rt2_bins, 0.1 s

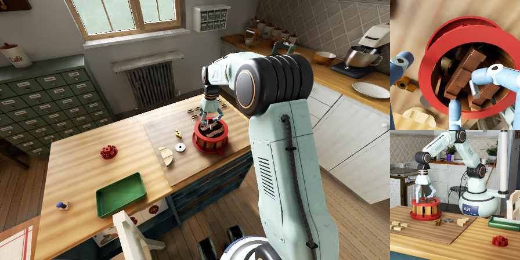R 551 -64 136, 0 1 -100, -98 -18 0, 73, tips 0 -69 147, 28 16 133, -28 16 132. Base. Camera 50 184 664, 64 -22 -73, -33 -94 0

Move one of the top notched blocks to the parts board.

0 127 128 122 128 127 129 123 128 128 128 128 128 128 128 128 128 128 128 128
